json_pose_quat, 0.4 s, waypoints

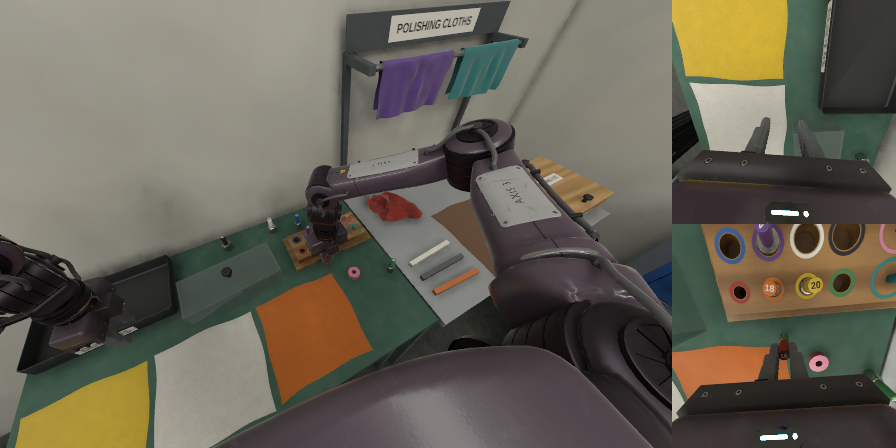R 502 -156 68, 0 0 -100, 10 -99 0, 14. L 434 319 171, 0 0 -100, 100 1 0, 39. Base. Camera 129 -29 678, 61 -25 -75, -38 -92 0
{"right": {"position": [0.502, -0.156, 0.068], "rotation": [0.000, 0.999, 0.051, 0.001], "gripper": 0.014}, "left": {"position": [0.434, 0.319, 0.171], "rotation": [0.001, -0.704, -0.711, 0.001], "gripper": 0.039}, "base": [0.000, 0.000, 0.000]}

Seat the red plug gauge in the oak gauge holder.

{"right": {"position": [0.515, -0.145, 0.111], "gripper": 0.000}, "left": {"position": [0.434, 0.319, 0.172], "rotation": [0.000, -0.704, -0.711, 0.001]}}
